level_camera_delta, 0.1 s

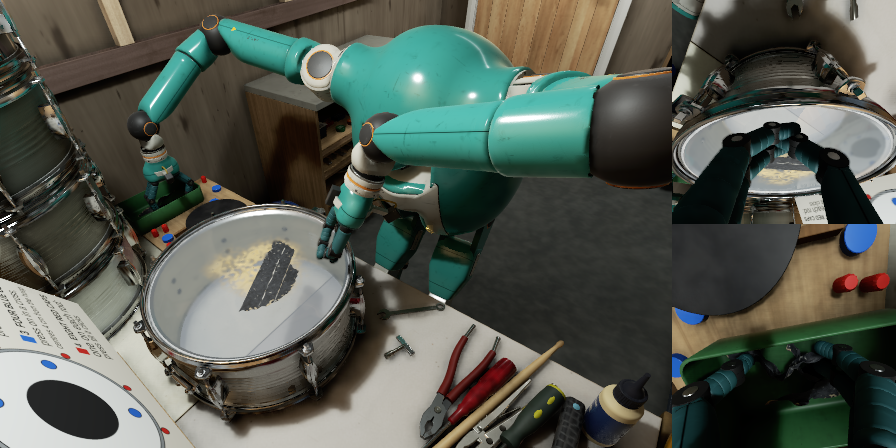R -505 598 854, -2 100 -1, -75 -2 -66, 66, tips 0 -42 145, 12 41 147, -12 41 147. L -50 464 478, -43 90 -7, 2 -7 -100, 0, tips 0 -5 139, 12 9 138, -12 2 143. Base. Camera 1378, -5 64 77, 100 7 0

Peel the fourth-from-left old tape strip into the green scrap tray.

R499502499500500500501t500500500i500501500m500500499 L502517498501499498500t500510507i500488508m500494503
